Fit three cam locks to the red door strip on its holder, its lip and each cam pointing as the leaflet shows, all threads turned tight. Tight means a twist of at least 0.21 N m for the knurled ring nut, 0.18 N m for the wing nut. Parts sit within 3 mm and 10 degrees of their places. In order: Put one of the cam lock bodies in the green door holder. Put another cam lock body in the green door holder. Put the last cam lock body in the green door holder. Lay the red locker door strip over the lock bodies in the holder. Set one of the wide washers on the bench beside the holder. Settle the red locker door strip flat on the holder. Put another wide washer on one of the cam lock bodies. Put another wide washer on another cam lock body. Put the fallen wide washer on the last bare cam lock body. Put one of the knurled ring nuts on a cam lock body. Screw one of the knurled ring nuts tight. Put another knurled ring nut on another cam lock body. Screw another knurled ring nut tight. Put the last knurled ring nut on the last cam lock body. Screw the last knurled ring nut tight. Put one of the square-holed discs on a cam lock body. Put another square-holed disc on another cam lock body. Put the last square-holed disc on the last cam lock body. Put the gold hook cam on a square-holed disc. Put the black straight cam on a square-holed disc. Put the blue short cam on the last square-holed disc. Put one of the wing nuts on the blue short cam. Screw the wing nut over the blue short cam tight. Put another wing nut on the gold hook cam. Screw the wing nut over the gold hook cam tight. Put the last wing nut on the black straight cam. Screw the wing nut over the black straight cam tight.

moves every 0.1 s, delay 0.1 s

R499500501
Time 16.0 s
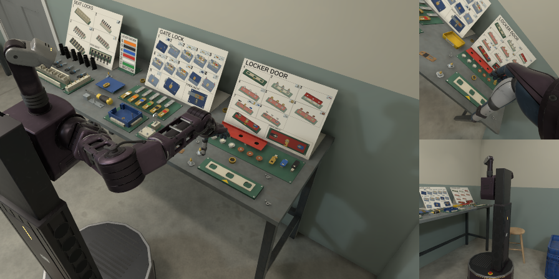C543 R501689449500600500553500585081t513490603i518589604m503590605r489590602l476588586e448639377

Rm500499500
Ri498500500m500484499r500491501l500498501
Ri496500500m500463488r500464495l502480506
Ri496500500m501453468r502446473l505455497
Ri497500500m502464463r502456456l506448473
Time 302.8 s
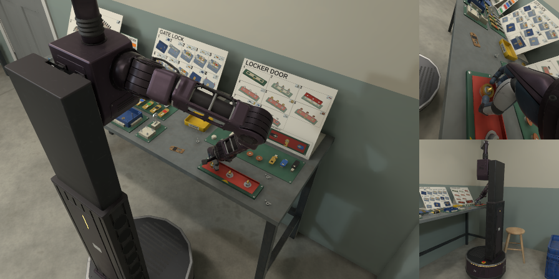C543 R503743475500600501449499586018t513518591i514560591m505537555r492534548l482535544e528644422

R498499500499435500500m500500505l500499503
R498499501500436500500m500500504r500500502
R498500502500436500500r500500502l500500501e501506547
R499500501499436500500
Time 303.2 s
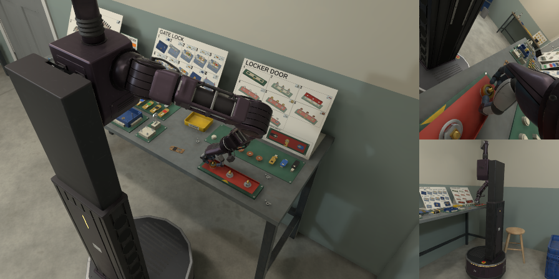C543 R502743474500600500401500516018t514518591i514560591m505537561r492534553l482533547e529647436

R499499501499435499500m500500501r500500502l500500501
R498499500499435499500l500500501e494502548
R498500500500435499500l500500501
R499500500499435500500r500500501l501500501e490498544
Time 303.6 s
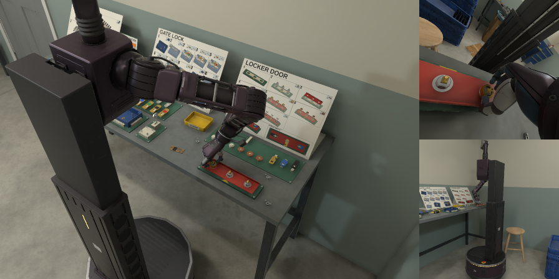C543 R502743474500600500426500433018t514518591i514560591m505537562r492533555l482533549e528647454

R498500500499436500500
R499500500500438499500l501500501
R498502500500445499500l500500501e489498529
R498501500500464500500
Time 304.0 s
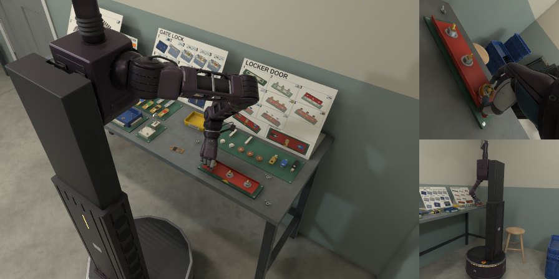C543 R503743474500600500502500400018t514518591i514560591m505537562r492533555l482533550e524647468

Rt500501499
R499500500
hold
hold
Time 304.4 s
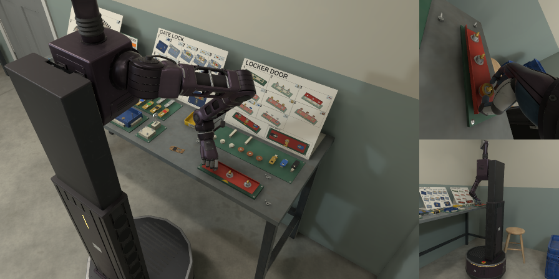C543 R502743474500600500523500403017t514519590i514560591m505537562r492533555l482533550e523647470

R499500500500505499500i500495500
R499500500500513499500t500500501
R499500500500532500500i501495500
R499500501500549500500t500501500i500499500
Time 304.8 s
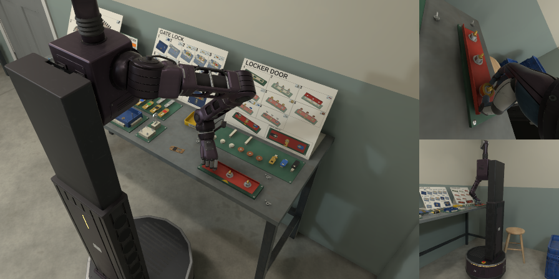C543 R502743474501600500511500401016t514518590i514557592m505537562r492533555l482533550e524647467

R499500501500560500500t501505499i501498499m500500499r500500499l500500499e511501468
R499500501500563500500t501507498i501496498m500500497r500500497l500500498
R499500501500563500500t502507498i501494498l501500498
R499500500500564500500t502508498i501493498m500500497l501500498e508499456
